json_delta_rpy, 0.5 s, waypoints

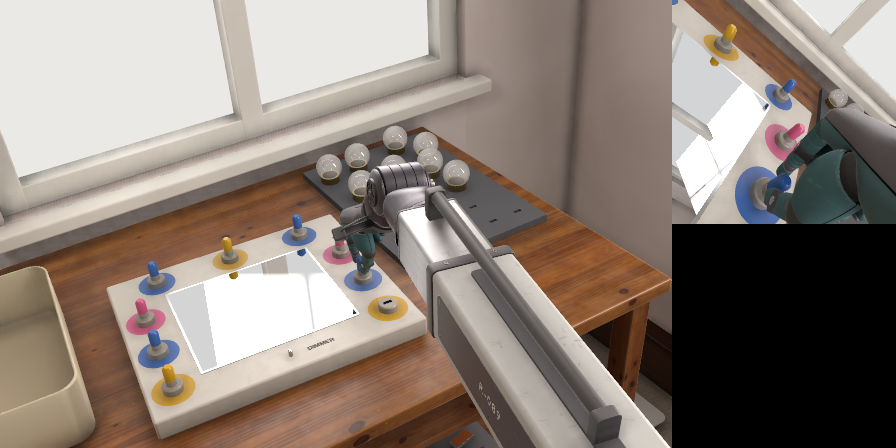R 638 -384 853, 6 -5 -100, 89 -45 7, 0, tips 16 38 122, 15 66 123, 7 33 70, -8 28 65, -17 31 56. Base. Camera -5 374 1566, 57 -62 -54, -78 -62 -10

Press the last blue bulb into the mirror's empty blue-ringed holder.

{"arm": {"position": {"x": 1.1, "y": -1.2, "z": 18.7}, "grip": 0.09, "thumb": {"thumb_x": -0.1, "thumb_y": -10.1, "thumb_z": -0.5}, "index": {"index_x": 0.0, "index_y": 6.8, "index_z": 0.1}, "middle": {"middle_x": 0.0, "middle_y": 0.5, "middle_z": 5.5}, "ring": {"ring_x": -0.3, "ring_y": 0.5, "ring_z": 4.8}, "little": {"little_x": -0.5, "little_y": 0.0, "little_z": 5.2}}}
